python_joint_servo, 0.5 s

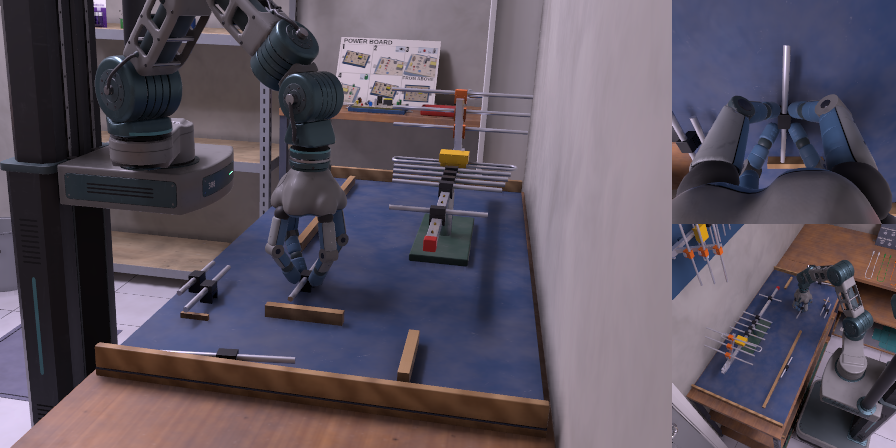R joints 76 -49 32 103 0 45 17, 451 -344 42, 0 0 -100, 71 -71 0, 24, tips 0 -20 158, 21 0 157, 0 23 158, -23 0 157. Torso joints 585. Base. Camera 696 -1388 445, -18 94 -29, 98 20 3
arm.servo_j([1.332, -0.851, 0.552, 1.805, 0.000, 0.784, 0.304])
arm.gripper.move(0.024)
arm.move_thumb(0.000, -0.020, 0.158)
arm.move_index(0.021, 0.000, 0.157)
arm.move_middle(0.000, 0.023, 0.158)
arm.move_ring(-0.023, 0.000, 0.157)
torso.move(0.585)
base.move(0.000, 0.000, 0.000)

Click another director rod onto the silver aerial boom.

arm.servo_j([1.296, -0.875, 0.467, 1.776, -0.001, 0.898, 0.164])
arm.gripper.move(0.009)
arm.move_thumb(0.000, -0.013, 0.155)
arm.move_index(0.014, 0.000, 0.154)
arm.move_middle(0.000, 0.012, 0.154)
arm.move_ring(-0.013, 0.000, 0.154)
